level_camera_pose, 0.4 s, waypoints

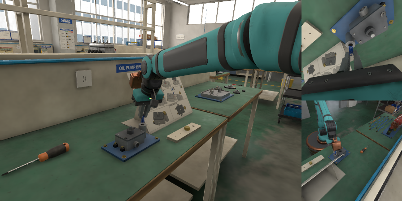R -22 273 715, -19 91 37, -90 0 -44, 12. Camera 390, 1 28 96, 100 -4 0
R495568429481591537410500456012

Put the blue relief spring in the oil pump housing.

R495569428482591537410500456007
